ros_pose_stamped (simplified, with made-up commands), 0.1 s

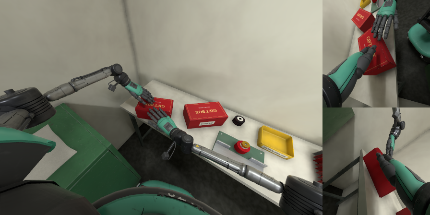R 434 128 811, 51 35 -79, 35 75 56, 30, tips 55 104 74, 27 143 97, 5 153 101, -17 145 97, -39 122 87. L 519 303 873, -1 16 -99, -19 97 16, 30, tips 56 -104 74, 26 -143 97, 5 -153 102, -18 -145 97, -40 -123 85. Base. Head 15 45. Camera 106 21 1355, 63 19 -75, 26 -96 -2
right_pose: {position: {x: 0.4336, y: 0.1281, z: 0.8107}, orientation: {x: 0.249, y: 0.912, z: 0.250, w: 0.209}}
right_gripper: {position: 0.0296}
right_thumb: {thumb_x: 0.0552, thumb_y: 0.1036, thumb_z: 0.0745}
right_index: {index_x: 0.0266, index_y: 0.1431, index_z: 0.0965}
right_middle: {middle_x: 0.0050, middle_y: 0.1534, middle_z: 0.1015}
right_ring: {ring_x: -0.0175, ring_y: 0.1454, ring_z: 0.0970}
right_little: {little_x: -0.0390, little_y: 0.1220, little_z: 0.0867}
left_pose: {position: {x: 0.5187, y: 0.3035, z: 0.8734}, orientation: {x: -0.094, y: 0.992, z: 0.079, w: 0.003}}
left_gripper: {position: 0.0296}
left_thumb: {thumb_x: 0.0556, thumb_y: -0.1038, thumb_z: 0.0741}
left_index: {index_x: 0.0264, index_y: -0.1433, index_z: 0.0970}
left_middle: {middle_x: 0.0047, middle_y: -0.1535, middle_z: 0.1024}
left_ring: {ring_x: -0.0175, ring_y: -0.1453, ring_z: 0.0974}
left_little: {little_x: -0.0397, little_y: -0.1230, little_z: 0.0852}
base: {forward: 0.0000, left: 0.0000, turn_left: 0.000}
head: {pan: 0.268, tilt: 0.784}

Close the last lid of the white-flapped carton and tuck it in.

right_pose: {position: {x: 0.4411, y: 0.1280, z: 0.8032}, orientation: {x: 0.253, y: 0.913, z: 0.246, w: 0.205}}
right_gripper: {position: 0.0294}
right_thumb: {thumb_x: 0.0552, thumb_y: 0.1037, thumb_z: 0.0744}
right_index: {index_x: 0.0268, index_y: 0.1432, index_z: 0.0973}
right_middle: {middle_x: 0.0039, middle_y: 0.1529, middle_z: 0.1020}
right_ring: {ring_x: -0.0184, ring_y: 0.1460, ring_z: 0.0969}
right_little: {little_x: -0.0403, little_y: 0.1234, little_z: 0.0835}
left_pose: {position: {x: 0.5149, y: 0.3053, z: 0.8646}, orientation: {x: -0.082, y: 0.991, z: 0.104, w: -0.007}}
left_gripper: {position: 0.0144}
left_index: {index_x: 0.0266, index_y: -0.1431, index_z: 0.0963}
left_middle: {middle_x: 0.0120, middle_y: -0.1399, middle_z: 0.1154}
left_ring: {ring_x: -0.0177, ring_y: -0.1454, ring_z: 0.0973}
left_little: {little_x: -0.0397, little_y: -0.1229, little_z: 0.0853}
base: {forward: 0.0001, left: -0.0001, turn_left: 0.000}
